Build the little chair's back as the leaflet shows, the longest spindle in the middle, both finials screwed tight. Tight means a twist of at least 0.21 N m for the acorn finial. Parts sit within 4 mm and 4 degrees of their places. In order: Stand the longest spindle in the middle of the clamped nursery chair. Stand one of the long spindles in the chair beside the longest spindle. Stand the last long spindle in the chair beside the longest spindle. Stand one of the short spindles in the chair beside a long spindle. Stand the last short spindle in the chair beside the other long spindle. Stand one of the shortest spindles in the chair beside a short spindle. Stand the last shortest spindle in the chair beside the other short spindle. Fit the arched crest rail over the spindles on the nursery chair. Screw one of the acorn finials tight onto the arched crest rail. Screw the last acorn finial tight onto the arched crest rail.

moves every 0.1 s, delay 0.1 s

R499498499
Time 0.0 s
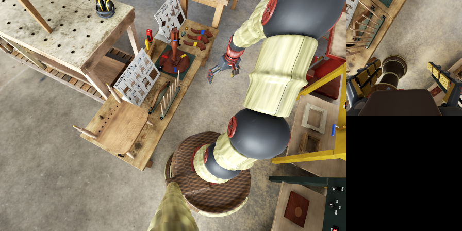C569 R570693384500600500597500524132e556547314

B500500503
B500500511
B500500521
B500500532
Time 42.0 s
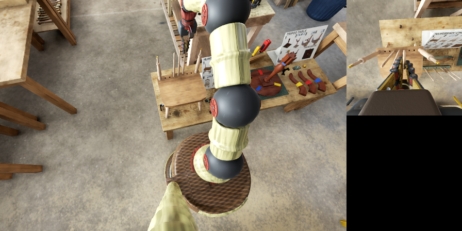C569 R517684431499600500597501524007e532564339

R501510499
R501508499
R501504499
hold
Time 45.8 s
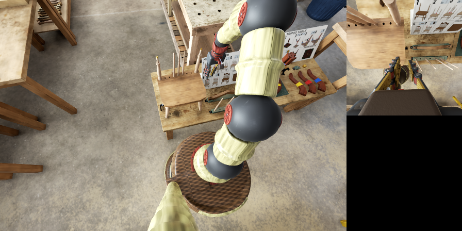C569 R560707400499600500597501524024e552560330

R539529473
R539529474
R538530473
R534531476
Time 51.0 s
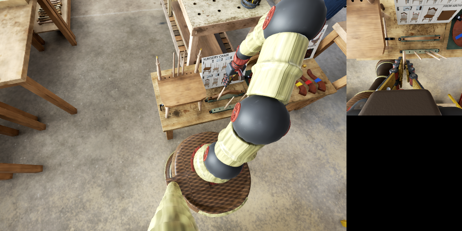C569 R586709390501600500597499525007e565559326

R483448516
R476450516
R471453515
R464459513
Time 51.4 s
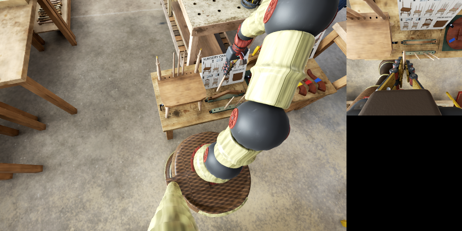C569 R579687397501600500597499525007e559550320

R458464511
R451472508
R447479505
R445488502
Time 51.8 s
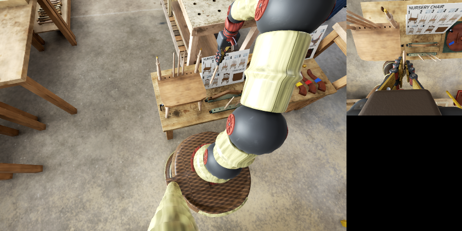C569 R562672402501600500597499525007e550545315

R444494500
R444499498
R444501498
R444503501
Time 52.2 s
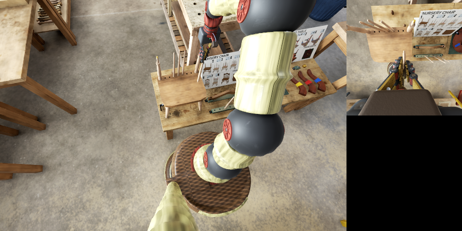C569 R538669403501600500597499525007e542544314

R444504504
R445505509
R447506514
R451508521
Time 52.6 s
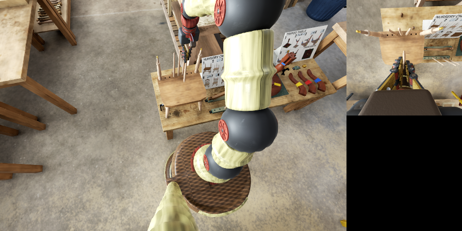C569 R514671405501600500597499525007e532546318

R456508527
R465508533
R475508536
R486506529
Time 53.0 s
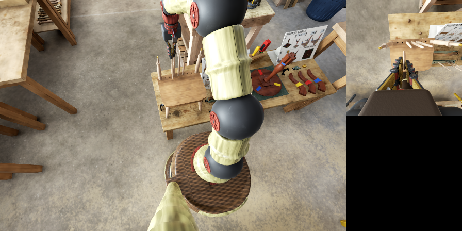C569 R495675415501600499597499525007e523555328

R494503519
hold
R502498501
hold
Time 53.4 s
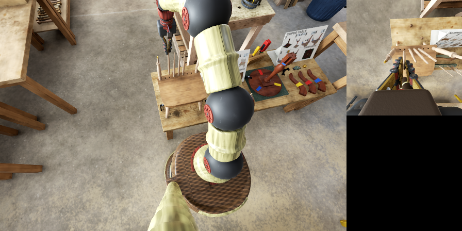C569 R490677424501600499597500525007e520561334

hold
hold
hold
R502498499
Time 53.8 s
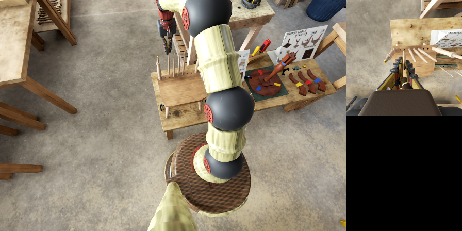C569 R490677424500600500597500525007e520561334

R503498499
R503498499
hold
hold
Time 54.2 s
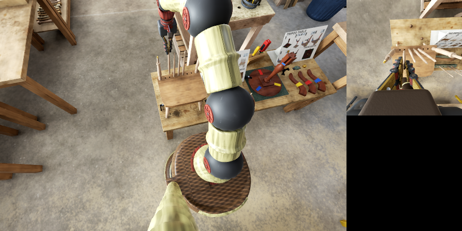C569 R491677424500600500597500525007e520561334

hold
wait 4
R502503500
R502509500
R502516500
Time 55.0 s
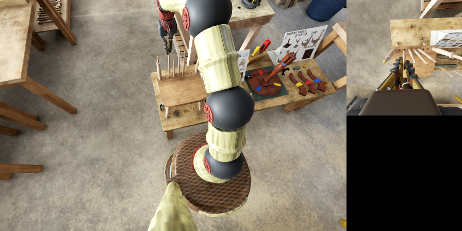C569 R491678425500600500597500525007e520561335

R502520501
R502519500
R502516499
R502512499
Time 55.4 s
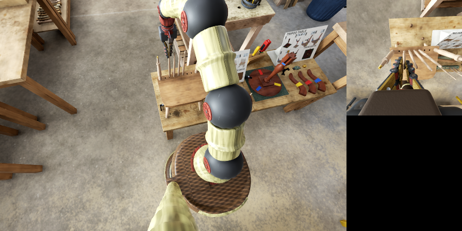C569 R491687425500600500597500525007e519565337

R502511498
R501509499
R501507499
R501503499
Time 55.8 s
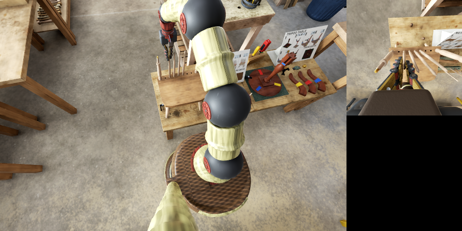C569 R491692425500600500597500525007e519568339

R501501499
hold
hold
R501501499500500500509
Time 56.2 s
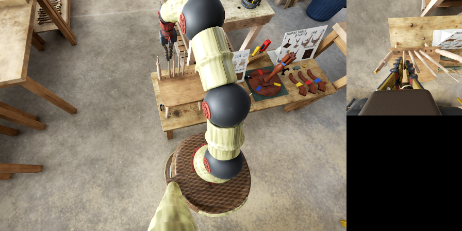C569 R491692426500600500597500525007e519568340

hold
hold
hold
hold
hold
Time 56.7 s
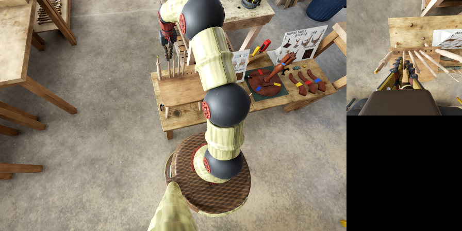C569 R491693425501600500597500525010e519569340

hold
R502497498
hold
hold
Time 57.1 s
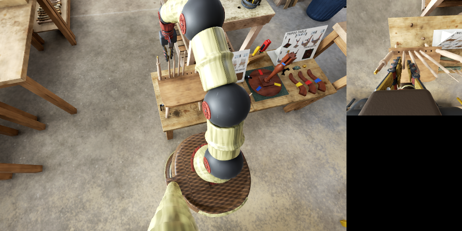C569 R491693425501600500597500525016e519568339

hold
hold
hold
hold
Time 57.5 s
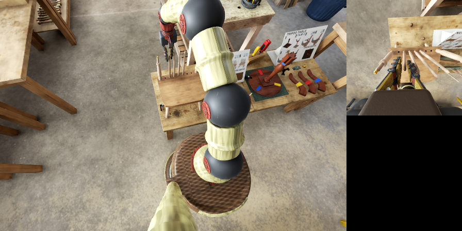C569 R491693425501600500597500525016e519568339

hold
R501492499
R501485499
R501473499
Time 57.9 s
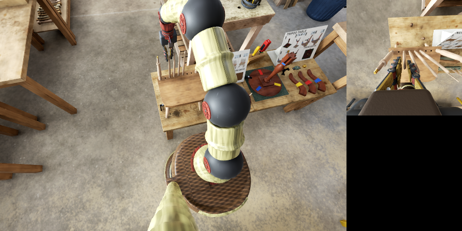C569 R491692425501600500597500525016e519568339

R502467496
R504471491
R507483485
R515496478
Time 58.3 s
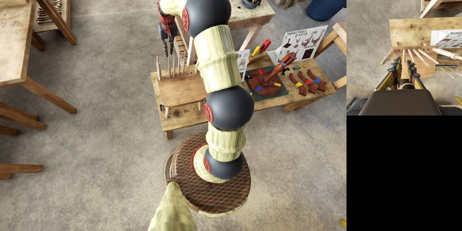C569 R492681423500600500597500525016e520562334

R526504473500500500508
R538510474
R546512479
R550515484
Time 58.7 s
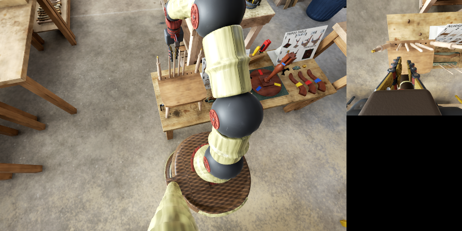C569 R502682414500600501597499525016e526556328

R551516488
R551517490
R551516491
R551516491
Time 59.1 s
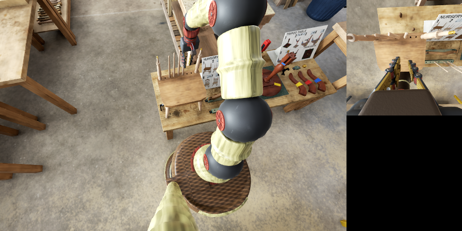C569 R523690409500600500597500525024e534555327

R551516490
R551516490
R551516491
R551516491500501500500
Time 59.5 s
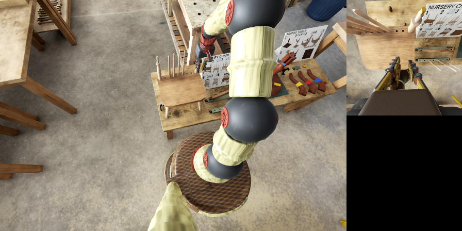C569 R544697406500600500597500525024e544556329

R550516491
R550516491
R550517490
R550517491
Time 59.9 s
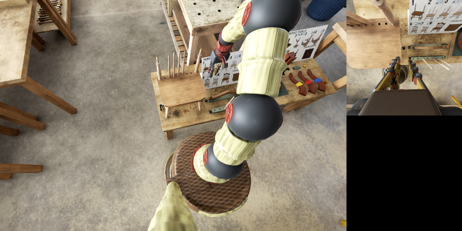C569 R566705403499600500597501524024e555560331

R550516491
R549516491
R549516491
R549516491
